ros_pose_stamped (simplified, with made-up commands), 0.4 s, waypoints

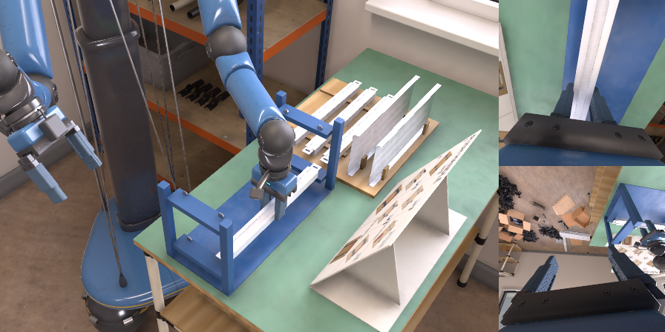R 606 -261 365, 51 31 -80, -64 76 -11, 94. L 597 153 69, 0 0 -100, -92 -40 0, 32. Camera 1384 -329 1070, -64 34 -68, 46 89 1
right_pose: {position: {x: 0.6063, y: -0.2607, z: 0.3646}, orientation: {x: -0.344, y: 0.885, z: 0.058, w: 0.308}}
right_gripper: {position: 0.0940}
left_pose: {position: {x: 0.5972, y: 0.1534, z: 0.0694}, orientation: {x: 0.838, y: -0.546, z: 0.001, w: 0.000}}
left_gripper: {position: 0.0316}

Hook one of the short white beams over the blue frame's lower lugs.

right_pose: {position: {x: 0.6059, y: -0.2606, z: 0.3648}, orientation: {x: -0.344, y: 0.885, z: 0.057, w: 0.309}}
left_pose: {position: {x: 0.5974, y: 0.1531, z: 0.0565}, orientation: {x: 0.838, y: -0.546, z: 0.001, w: 0.000}}
left_gripper: {position: 0.0000}
